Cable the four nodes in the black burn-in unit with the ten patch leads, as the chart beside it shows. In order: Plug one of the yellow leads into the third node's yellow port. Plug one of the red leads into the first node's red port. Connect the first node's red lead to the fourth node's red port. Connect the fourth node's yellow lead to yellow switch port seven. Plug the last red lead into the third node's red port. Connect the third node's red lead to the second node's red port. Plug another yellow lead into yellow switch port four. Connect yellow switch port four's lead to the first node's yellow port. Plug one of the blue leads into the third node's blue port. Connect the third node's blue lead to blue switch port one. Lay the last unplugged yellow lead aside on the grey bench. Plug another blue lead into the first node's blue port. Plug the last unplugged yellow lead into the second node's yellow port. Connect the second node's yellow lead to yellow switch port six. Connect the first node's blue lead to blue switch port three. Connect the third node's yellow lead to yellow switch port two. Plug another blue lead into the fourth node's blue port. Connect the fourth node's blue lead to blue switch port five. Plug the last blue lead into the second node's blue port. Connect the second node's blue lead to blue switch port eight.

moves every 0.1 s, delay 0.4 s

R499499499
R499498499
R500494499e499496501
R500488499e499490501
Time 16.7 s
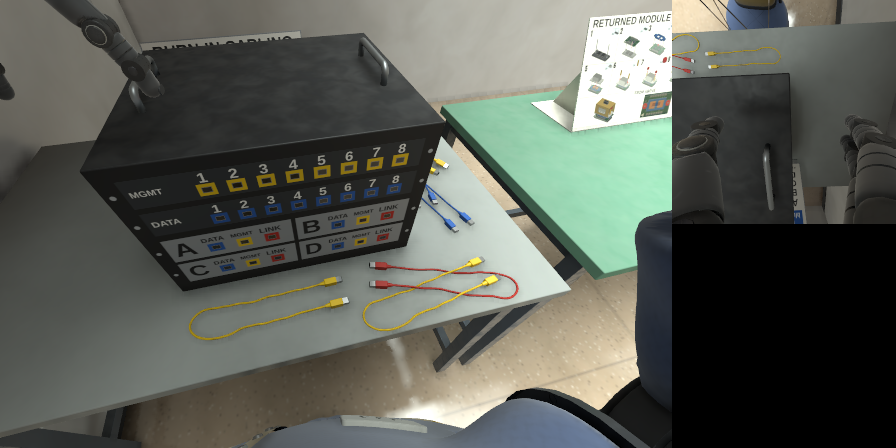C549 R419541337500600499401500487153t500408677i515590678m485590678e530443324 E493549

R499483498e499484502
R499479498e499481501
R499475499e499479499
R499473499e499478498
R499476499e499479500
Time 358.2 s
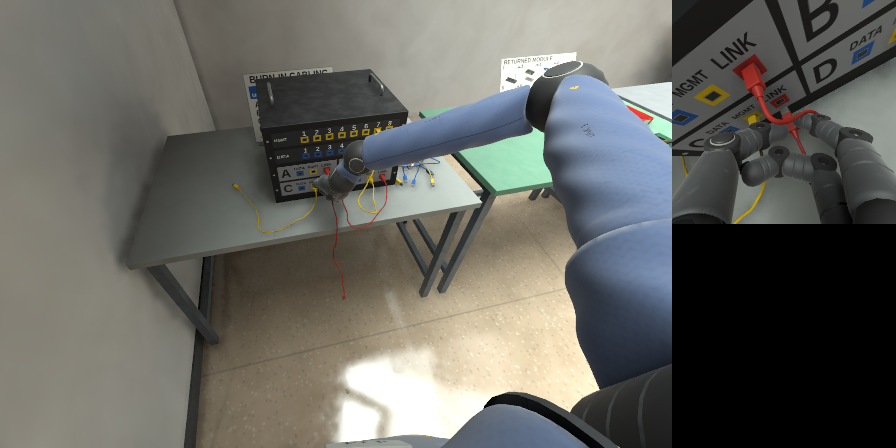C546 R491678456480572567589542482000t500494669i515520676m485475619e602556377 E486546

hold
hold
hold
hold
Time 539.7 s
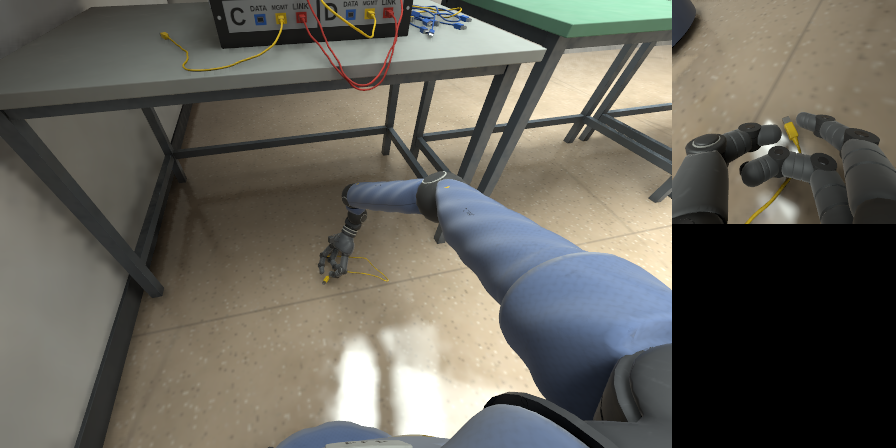C546 R492746411457572445444527579000t500483663i515524676m485475619e561612374 E486546

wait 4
R501503502
R502507504
R501510503500499500500
R501510502
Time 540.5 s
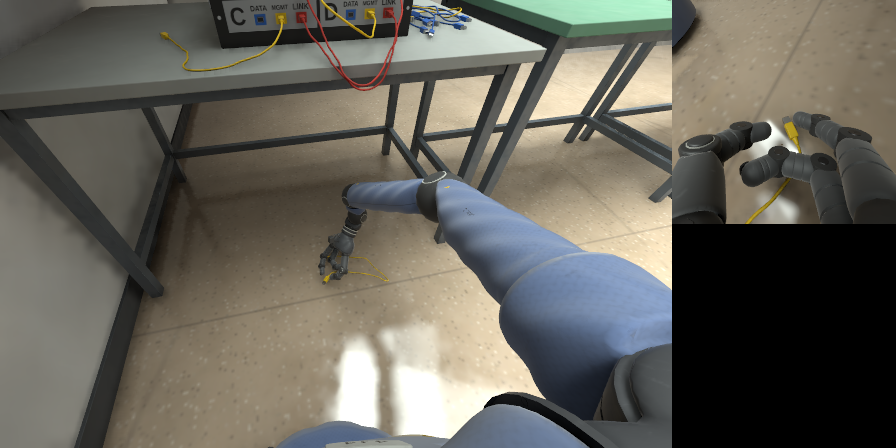C546 R492746411457572445444527579003t500473669i515521678m485475619e561612374 E486546

R500509500
R500507499
hold
hold
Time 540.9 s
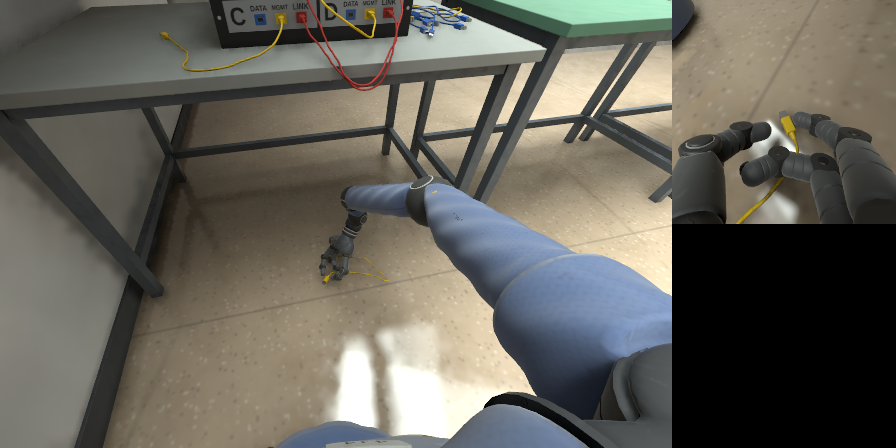C546 R492749412458572445444527578003t500473669i515521678m485475619e555614373 E486546

hold
hold
R500500499
R500502499
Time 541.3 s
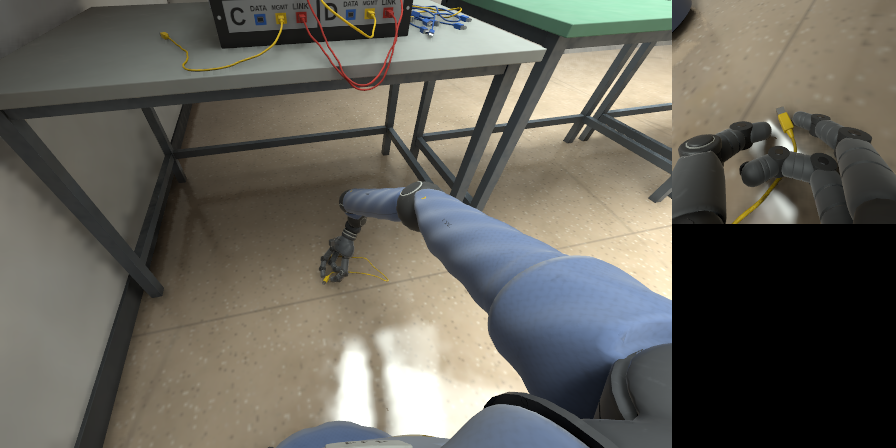C546 R492752412458572445443527578003t500473669i515521678m485475619e550617372 E486546

hold
hold
hold
R501500499
R501502499
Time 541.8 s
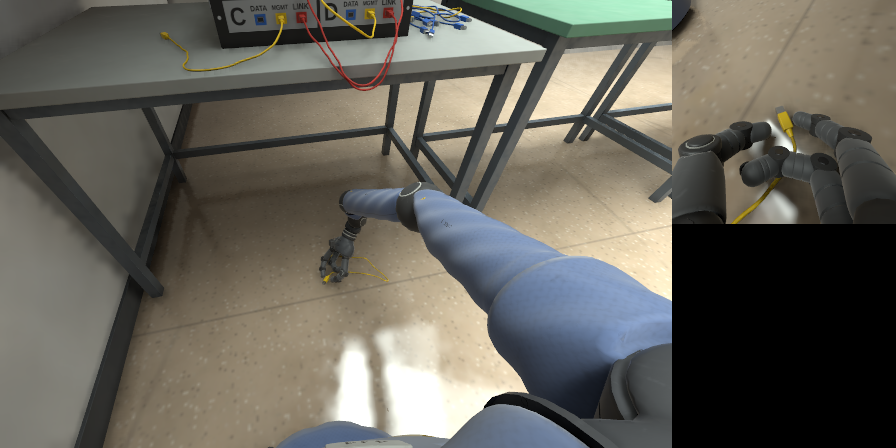C546 R492753412458572445444527578003t500473669i515521678m485475619e549617372 E486546

hold
Ri500502501
Ri500503502
Ri500504503
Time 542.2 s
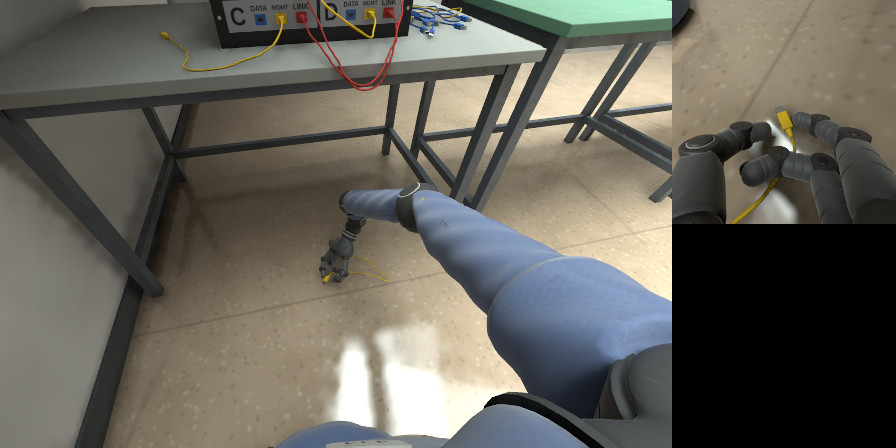C546 R492753413458572445443527578003t500473669i515520678m485475619e549618372 E486546

Ri500505503
R501500498i500506503
R501499498i500507503
Ri500508503
Ri500508502
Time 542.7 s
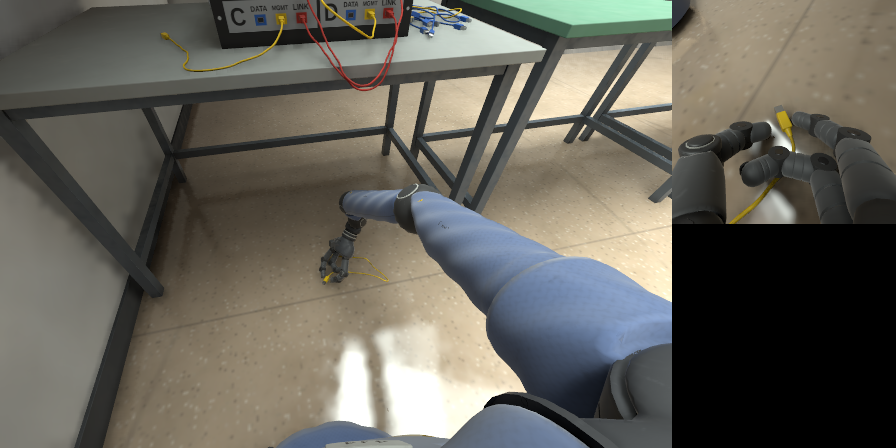C546 R492753413457572445443526578002t500473669i515519678m485475619e548618371 E486546

Ri500508501
hold
R500499499i500508500
R500493499
R500488499501500499500
R500488499504501497500i500500501
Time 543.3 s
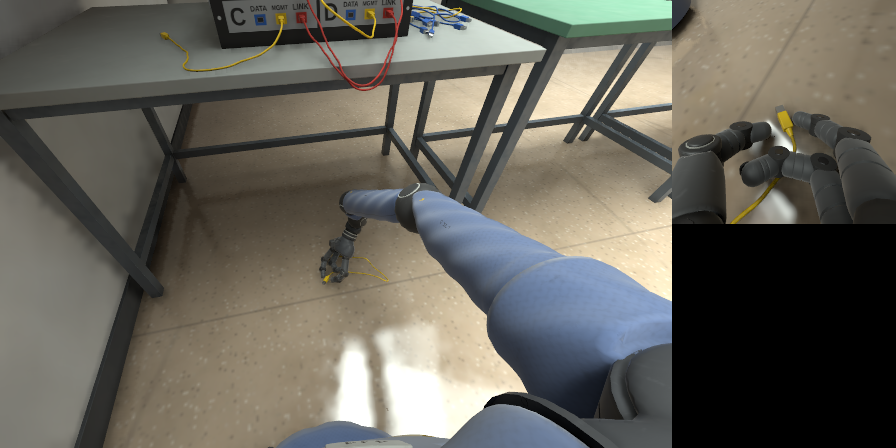C546 R492753413457572445443526578003t500473669i515521678m485475619e549618372 E486546

R500491499507501494500i500495500
R500494500508500493500i500494499
R498495500509500493500i500495499
R499497500510500493500e523490503
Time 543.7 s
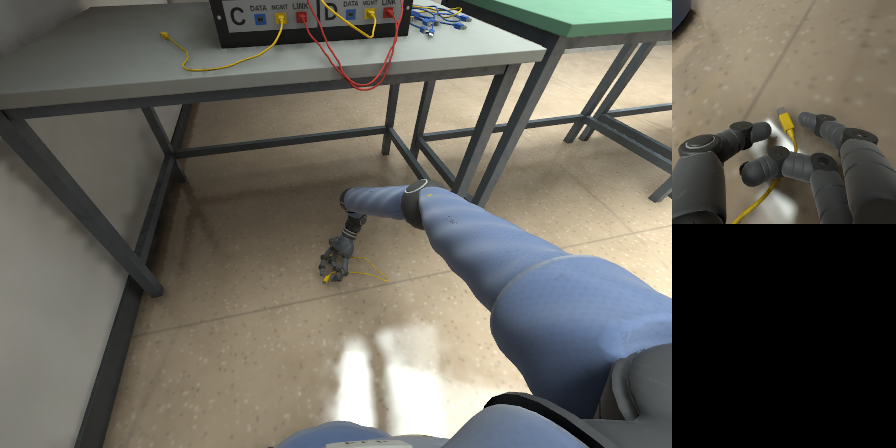C546 R492751412458573446444526578006t500473669i515528678m485475619e552616372 E486546

R500496500510500493500
R499497499510501493500
R499497499509501493500
R499498500509500493500
